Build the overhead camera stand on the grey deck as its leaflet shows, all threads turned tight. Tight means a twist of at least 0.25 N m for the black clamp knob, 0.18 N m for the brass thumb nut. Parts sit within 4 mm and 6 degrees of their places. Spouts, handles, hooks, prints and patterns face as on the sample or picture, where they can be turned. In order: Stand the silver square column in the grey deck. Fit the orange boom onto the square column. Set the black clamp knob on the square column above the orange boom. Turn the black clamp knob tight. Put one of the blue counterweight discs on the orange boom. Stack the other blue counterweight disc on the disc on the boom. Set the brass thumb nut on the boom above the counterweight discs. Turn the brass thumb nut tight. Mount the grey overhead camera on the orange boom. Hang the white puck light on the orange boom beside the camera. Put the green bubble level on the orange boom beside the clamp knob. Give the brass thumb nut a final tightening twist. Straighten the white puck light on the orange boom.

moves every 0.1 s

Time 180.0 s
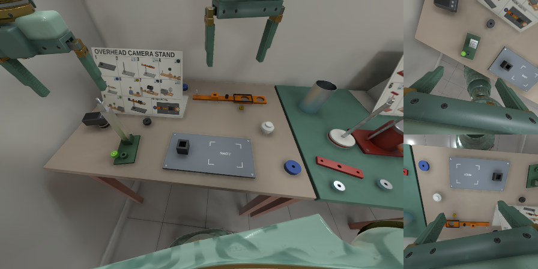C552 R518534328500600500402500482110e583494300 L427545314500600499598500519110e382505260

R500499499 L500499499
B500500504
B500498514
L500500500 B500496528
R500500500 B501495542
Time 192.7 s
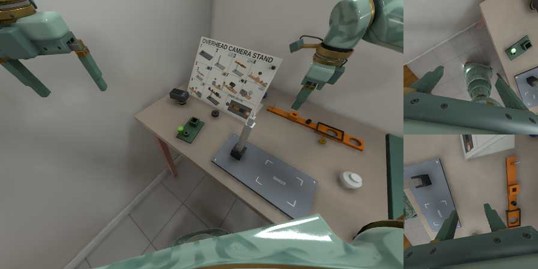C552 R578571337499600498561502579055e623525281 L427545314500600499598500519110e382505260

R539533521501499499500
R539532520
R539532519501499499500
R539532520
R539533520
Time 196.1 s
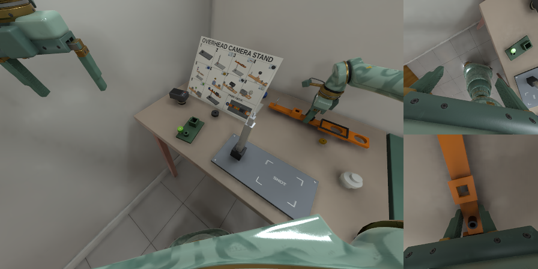C552 R618607357500600500560500580033e621536285 L427545314500600499598500519110e382505259

R497441497
R497440496
R495441493
R493443490500501500500
R489449484
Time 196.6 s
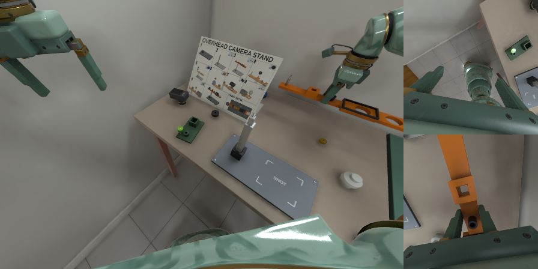C552 R616578354500600500561500580033e624527281 L427545314500600499598500519110e382505259

R484456477
R476463471
R469468467
R463471466499501500500
R459472467
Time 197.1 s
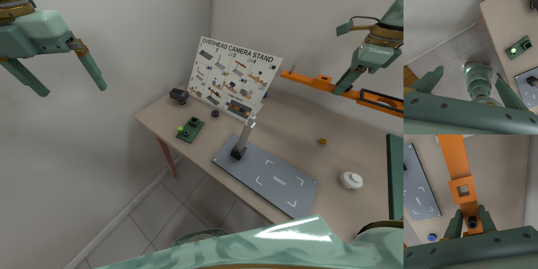C552 R603560339500600500562500579033e628524273 L427545314500600499598500519110e382505260

R456473468
R455475469
R454478470500500500500
R453481470e493487508
R451487470e491486511
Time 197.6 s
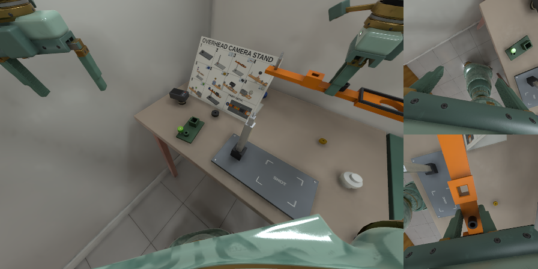C552 R579549323500600501563499578033e627520274 L427545314500600499598500519110e382505260

R449492471
R448499473499500500500
R449505475
R451510477
R455511479
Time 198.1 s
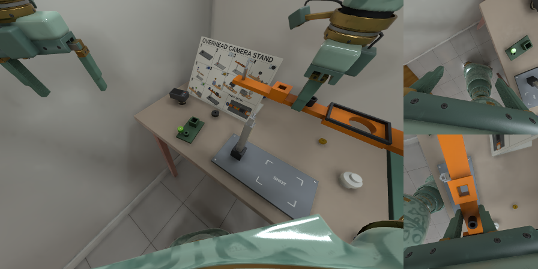C552 R553550309500600501563499577033e618516285 L427545314500600499598500519110e382505260

R466509484
R478506490
R489503495
hold
hold
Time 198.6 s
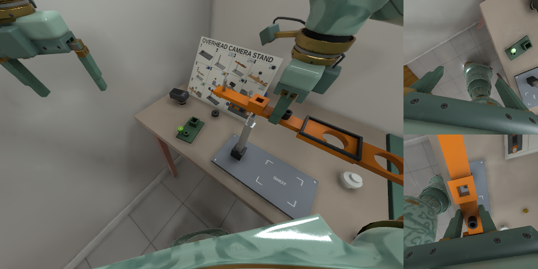C552 R542554305500600500562500578033e612516292 L427545314500600499598500519110e382505260

hold
R501502499
R501506499499501499500
R501510499
R500512499
R500510499
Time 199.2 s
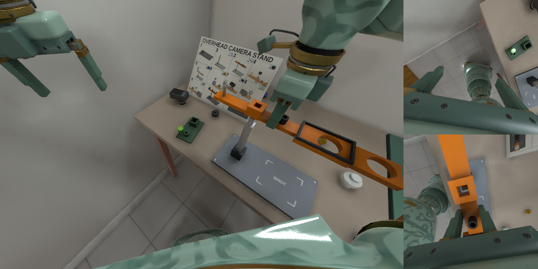C552 R543559305500600500563500577033e613519293 L427545314500600499598500519110e382505260

R500507498
R500505499
R500504499
R500501499
hold
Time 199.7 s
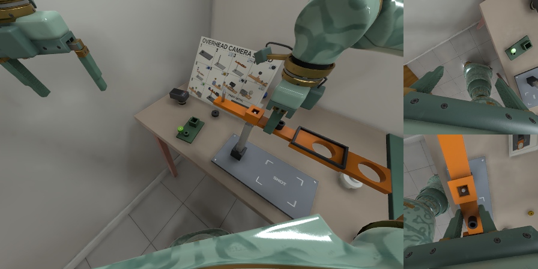C552 R543563305500600499563500577033e613521293 L427545314500600499598500519110e382505260

hold
R500502499
R500507499
R500508499
R500506499
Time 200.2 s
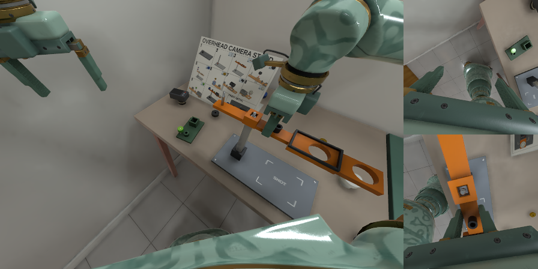C552 R543567305500600500563500578033e613522293 L427545314500600499598500519110e382505260

R500504499
R500503499
hold
hold
R500500499499500500525
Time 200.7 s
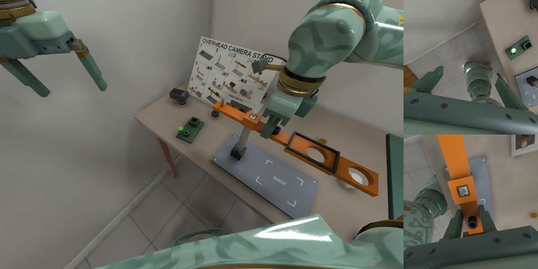C552 R543568305500600500563500577033e614523293 L427545314500600499598500519110e382505260

R500499499
hold
R500498499500500499500
R500491499
R500482500e498488499 Le500500500
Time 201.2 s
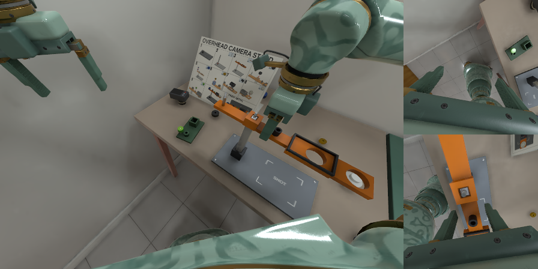C552 R543566305500600500563500577058e613522293 L427545314500600499598500519110e382505260

R500475503500499500500
R499471507500497500500
R495472521500494500500
R492477535500491500500
R489488544500488500500
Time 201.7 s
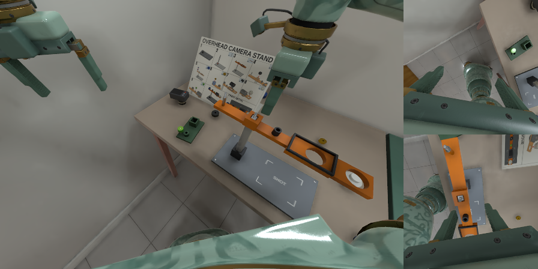C552 R540552316500600499555501584058e609514295 L427545314500600499598500519110e382505260

R487500547500486500500
R485514546500485500500
R483525543501484500500
R481533539501483500500
R482537535501482500500
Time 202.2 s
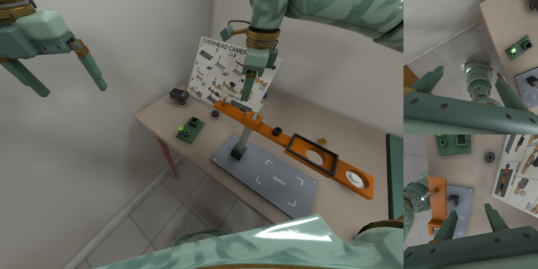C552 R531563339501600498528501596058e596515304 L427545314500600499598500519110e382505260

R483539533501482500500
R483541532501482501500
R483543530501483501500
R484543529501484501500
R485544529501485500500
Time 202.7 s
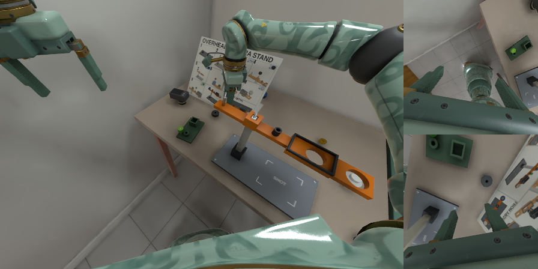C552 R522585355500600498497502600058e582525312 L427545314500600499598500519110e382505260

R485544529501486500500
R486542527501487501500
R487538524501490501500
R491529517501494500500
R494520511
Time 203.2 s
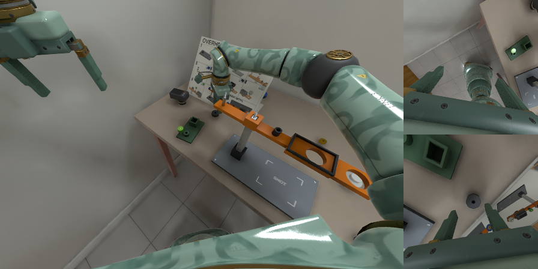C552 R516603368501600499480502598058e566536316 L427545314500600499598500519110e382505260

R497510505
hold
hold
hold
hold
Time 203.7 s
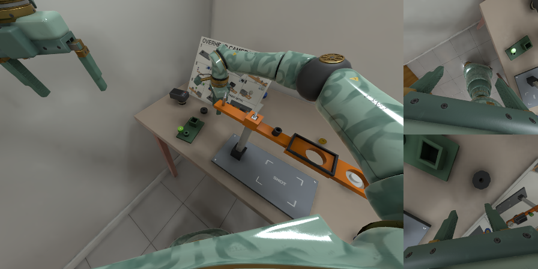C552 R516605368500600499480501598058e564538317 L427545314500600499598500519110e382505260

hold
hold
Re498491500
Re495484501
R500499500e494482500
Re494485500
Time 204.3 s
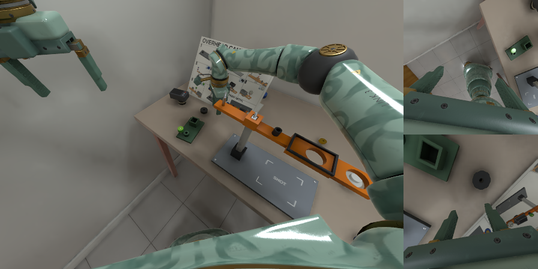C552 R515605369501600499480501598058e563533317 L427545314500600499598500519110e382505260

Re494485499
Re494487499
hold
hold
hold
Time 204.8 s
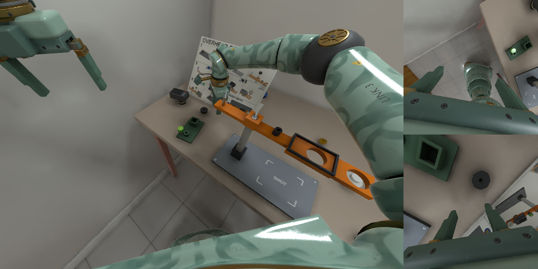C552 R515605368500600499480501598058e561528316 L427544314500600499598500519110e382505260

R494498503
R486498507
R475499511501501500500
R470499512
R473499509
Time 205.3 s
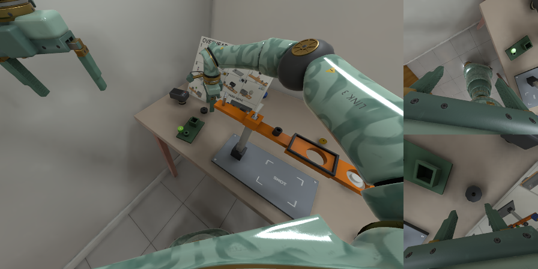C552 R506605373500600499481501598058e548532316 L427544314500600499598500519110e382505260

R481499505
R490500502501500501500
hold
hold
hold
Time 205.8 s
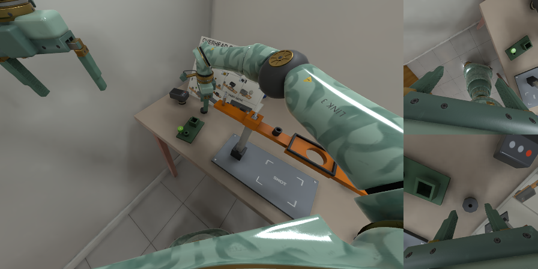C552 R501605374500600500481500598058e541535315 L427544314500600499598500519110e382505260

R500504500
R500510500
R500515499500500499500
R500517499
R500515499
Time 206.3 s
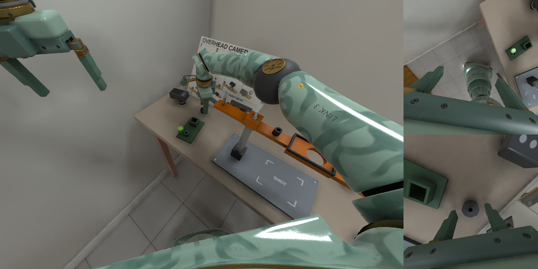C552 R501611374500600500481500598058e539540314 L427544314500600499598500519110e382505260

R500510500
R500505499
R500501499
hold
hold
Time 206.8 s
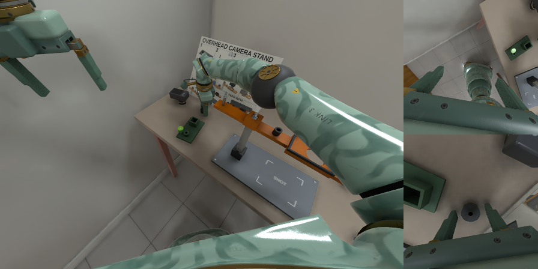C552 R501614374500600500481500598058e538542314 L427544314500600499598500519110e382505260

R500499500500500500460
R500499500500500500460
R500500499500500500460
R500500499500500500490
R500500499500500500490
R500500499500500500490
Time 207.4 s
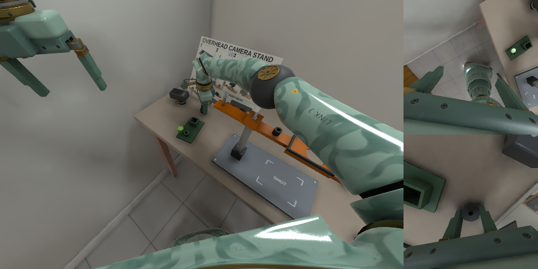C552 R501614374500600500481500598035e538542314 L427544314500600499598500519110e382505260

hold
hold
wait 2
R501491500
R502482499
R507469494
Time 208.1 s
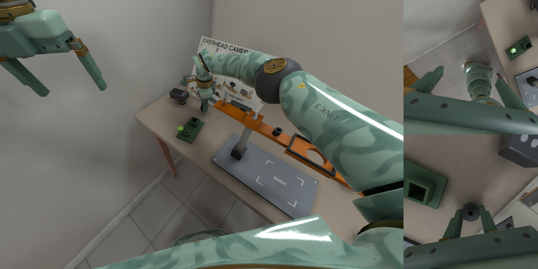C552 R501609373501600500481500598035e540539314 L427544314500600499598500519110e382505260

R513461487500499500500
R520458481499493500500
R524458477499486500500
R526461474499480501500
R527462473499475501500
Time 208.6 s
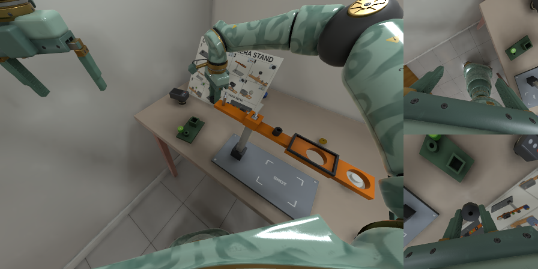C552 R513587363500600501459499591035e562518315 L427545314500600499598500519110e382505260

R527464472499472500500
R525464472499470500500
R522465472499469500500
R519465471499468500500
R517465469500467499500e524475480
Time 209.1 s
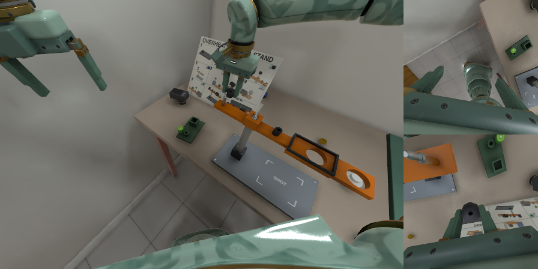C552 R524569348499600501417498555035e582504306 L427545314500600499598500519110e382505260

R516465468500467499500
R514465466500467500500
R511466465499468500500
R510471461499470500500
R510478456499471500500
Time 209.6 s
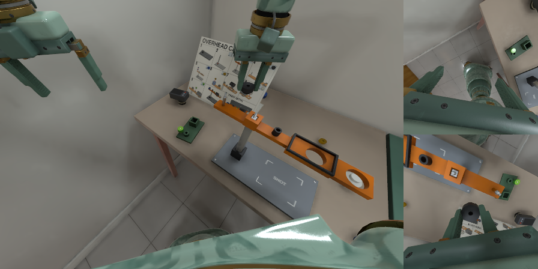C552 R531553329498600501400498501035e594494295 L427545314500600499598500519110e382505260

R509489454500474500500
R507499457500478500500
R504506468499485499500
R502507479499491499500
R501505489499496500500
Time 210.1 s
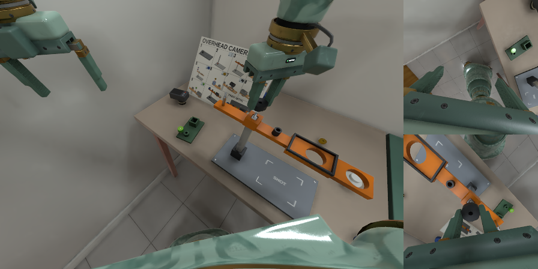C552 R534553312499600501404499471035e603494288 L427545314500600499598500519110e382505260

hold
hold
hold
R499502500501500500500e499498499
R499504500e499498499
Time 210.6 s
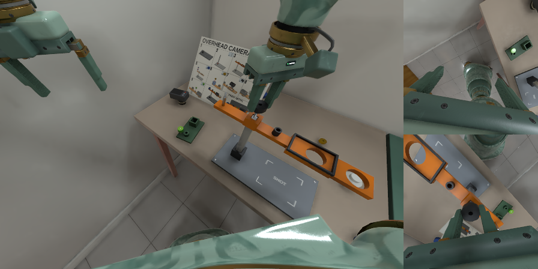C552 R534554312499600502404499471035e603495288 L427545314500600499598500519110e382505260

R500506499
R500506500
R500506500
R500505500
R500503499
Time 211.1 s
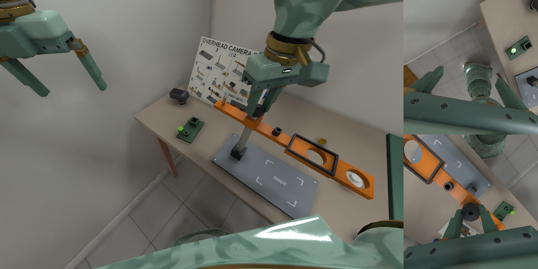C552 R534557312499600502404499471035e603495289 L427545314500600499598500519110e382505260

hold
hold
R500501500
R500503500
R500504500
R500503500501503500500
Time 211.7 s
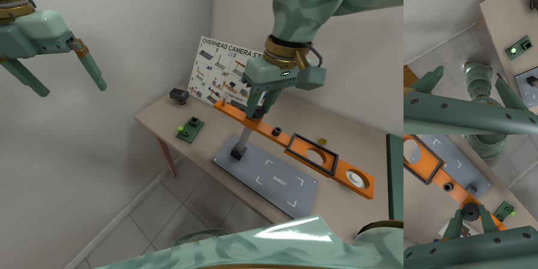C552 R534558312499600502404499471035e603496289 L427545314500600499598500519110e382505260

R500502500500522500500
R500501500499543501500
R500501500499553501500
R500501500499555501500e500499499
R500501500500555501500
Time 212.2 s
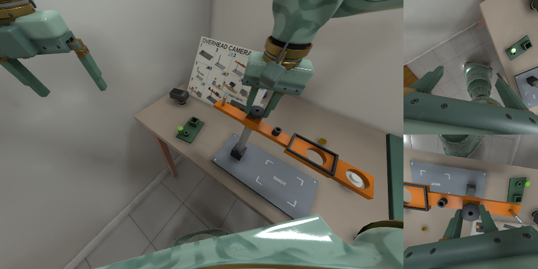C552 R534559312499600502409498541035e603496289 L427545314500600499598500519110e382505260

R500501500500556501500
R500501500499556501500
R500501500499555501500e500499500
R500501500500555501500
R500501499500555501500
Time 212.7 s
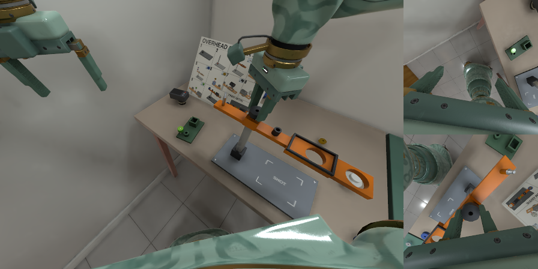C552 R534559312499600502487498599035e603496290 L427545314500600499598500519110e382505260

R500501500500555501500
R500501500500555501500e500501500
R500501500500556501500
R500501500500555501500e499499499
R500501500500555501500
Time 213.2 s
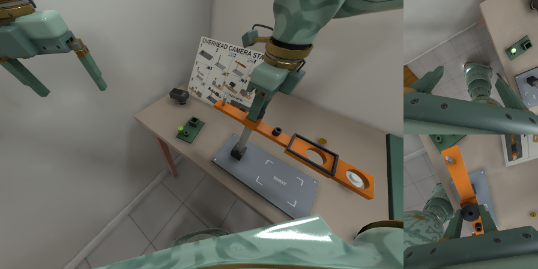C552 R534559312498600502577500564035e604496289 L427545314500600499598500519110e382505260

R500501500500555501500
R500501500500555501500
R500501500500555500500e499498500
R500501500500555500500
R500501500500555500500
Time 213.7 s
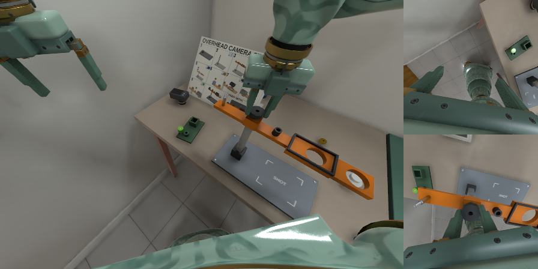C552 R534559312498600502594502467035e604496289 L427545314500600499598500519110e382505260

R500501500499554501500e499499500
R500501501499555501500
R500501500499555500500
R500501500499555500500
R500501500499555500500
